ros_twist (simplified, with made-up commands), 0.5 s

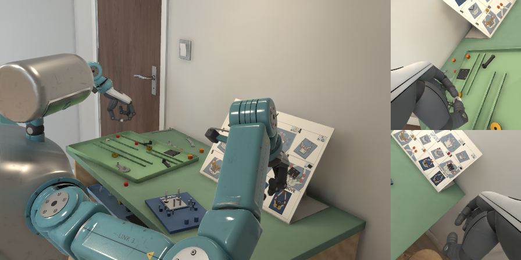R 490 -392 207, 0 0 -100, 99 15 0, 8, tips 18 30 107, 18 63 108, 6 43 74. L 616 422 148, 1 1 -100, -93 37 -1, 2, tips 18 -34 106, 19 -58 108, 7 -44 65. Base. Camera -93 -837 574, 62 72 -30, 77 -64 5

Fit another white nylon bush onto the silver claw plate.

right_twist: {linear: {x: 0.000, y: 0.000, z: 0.000}, angular: {x: 0.00, y: 0.00, z: 0.00}}
right_gripper: {position: 0.008}
right_thumb: {thumb_x: 0.000, thumb_y: 0.000, thumb_z: 0.000}
right_index: {index_x: 0.000, index_y: 0.000, index_z: 0.000}
right_middle: {middle_x: 0.000, middle_y: 0.000, middle_z: 0.000}
left_twist: {linear: {x: -0.190, y: -0.053, z: 0.091}, angular: {x: 0.00, y: 0.00, z: 0.35}}
left_gripper: {position: 0.001}
left_thumb: {thumb_x: 0.000, thumb_y: 0.000, thumb_z: 0.000}
left_index: {index_x: 0.000, index_y: 0.000, index_z: 0.000}
left_middle: {middle_x: 0.000, middle_y: 0.000, middle_z: 0.000}
cmd_vel: {linear: {x: 0.000, y: 0.000}, angular: {z: 0.000}}
